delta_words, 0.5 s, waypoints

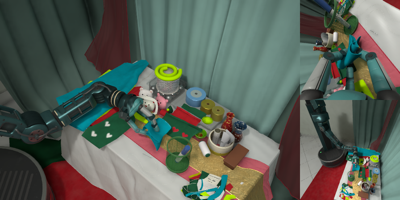R 20 835 714, 72 56 -41, -49 83 28, 6, tips 0 -11 153, 10 5 152, -10 6 153. Camera 891, 1 69 72, 100 -1 0

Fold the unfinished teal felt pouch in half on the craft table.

R left 26 down 24 away 6 close 6t500507497i499500500m501500500
